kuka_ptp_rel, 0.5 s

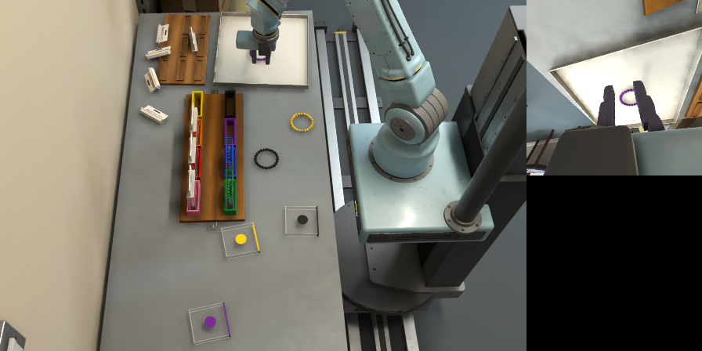R joints 41 31 1 117 -11 37 -131, 400 -290 85, 0 -1 -100, 99 -12 0, 25. Torso joints 493. Base. Camera 442 833 1281, -2 -53 -85, -100 3 0

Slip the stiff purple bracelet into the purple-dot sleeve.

PTP_REL {A1 9.66, A2 7.84, A3 0.73, A4 -8.38, A5 -0.87, A6 0.93, A7 -7.44}
